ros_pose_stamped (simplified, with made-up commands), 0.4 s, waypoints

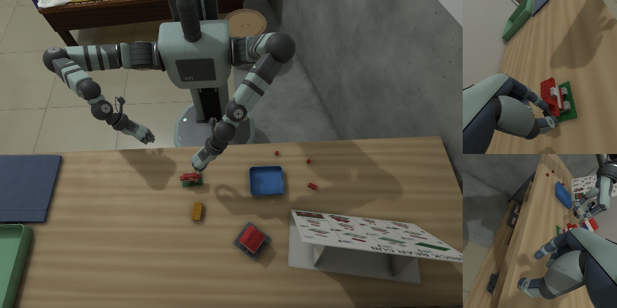R 377 -202 62, 2 4 -100, 36 93 5, 21, tips 12 15 105, 13 62 105, 5 37 62, -8 34 55. L 509 19 83, 2 -4 -100, -51 86 -4, 6, tips 13 -26 105, 13 -52 105, 5 -37 60, -8 -34 53. Base. Camera 911 158 1037, -42 -3 -91, 2 100 -4
right_pose: {position: {x: 0.3775, y: -0.2025, z: 0.0621}, orientation: {x: 0.182, y: 0.983, z: 0.023, w: 0.004}}
right_gripper: {position: 0.0215}
right_thumb: {thumb_x: 0.0123, thumb_y: 0.0154, thumb_z: 0.1047}
right_index: {index_x: 0.0130, index_y: 0.0623, index_z: 0.1050}
right_middle: {middle_x: 0.0054, middle_y: 0.0366, middle_z: 0.0619}
right_ring: {ring_x: -0.0084, ring_y: 0.0336, ring_z: 0.0553}
left_pose: {position: {x: 0.5087, y: 0.0187, z: 0.0834}, orientation: {x: -0.266, y: 0.964, z: -0.020, w: 0.005}}
left_gripper: {position: 0.0059}
left_thumb: {thumb_x: 0.0128, thumb_y: -0.0262, thumb_z: 0.1046}
left_index: {index_x: 0.0129, index_y: -0.0523, index_z: 0.1052}
left_middle: {middle_x: 0.0053, middle_y: -0.0369, middle_z: 0.0601}
left_ring: {ring_x: -0.0081, ring_y: -0.0340, ring_z: 0.0532}
base: {forward: 0.0000, left: 0.0000, turn_left: 0.000}

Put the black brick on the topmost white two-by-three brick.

right_pose: {position: {x: 0.3774, y: -0.2029, z: 0.0620}, orientation: {x: 0.182, y: 0.983, z: 0.023, w: 0.004}}
right_gripper: {position: 0.0214}
right_thumb: {thumb_x: 0.0122, thumb_y: 0.0157, thumb_z: 0.1046}
right_index: {index_x: 0.0130, index_y: 0.0622, index_z: 0.1050}
right_middle: {middle_x: 0.0054, middle_y: 0.0366, middle_z: 0.0620}
right_ring: {ring_x: -0.0083, ring_y: 0.0336, ring_z: 0.0553}
left_pose: {position: {x: 0.5174, y: -0.0273, z: 0.0867}, orientation: {x: -0.088, y: 0.996, z: -0.022, w: 0.003}}
left_gripper: {position: 0.0033}
left_thumb: {thumb_x: 0.0128, thumb_y: -0.0285, thumb_z: 0.1034}
left_index: {index_x: 0.0131, index_y: -0.0502, index_z: 0.1044}
left_middle: {middle_x: 0.0052, middle_y: -0.0367, middle_z: 0.0603}
left_ring: {ring_x: -0.0081, ring_y: -0.0340, ring_z: 0.0537}
base: {forward: 0.0002, left: -0.0001, turn_left: 0.000}
